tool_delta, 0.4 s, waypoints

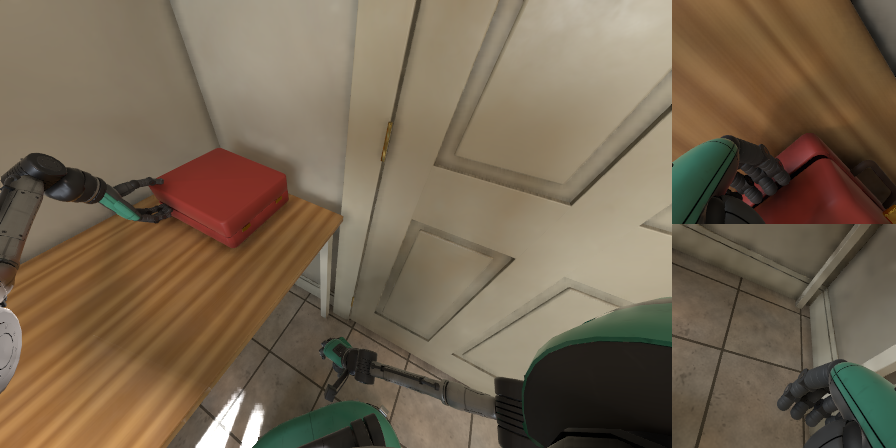R 24 848 182, 0 99 -13, -64 9 76, 59, tips 15 10 124, 21 84 126, 4 84 125, -13 85 121, -27 86 109. L -464 404 485, 48 30 83, 19 -95 23, 61, tips 15 -9 125, 21 -86 126, 4 -85 125, -13 -84 121, -28 -87 109. Base. Head -17 38. Camera 1279, 3 72 70, 100 -4 0

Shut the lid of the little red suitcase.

R500500500500500500501t500500500i500500500m500500500r500500500l500501500 L500498498500500500499t500500500i500502499m500501501r500499500l500501500 B500500500 E501500
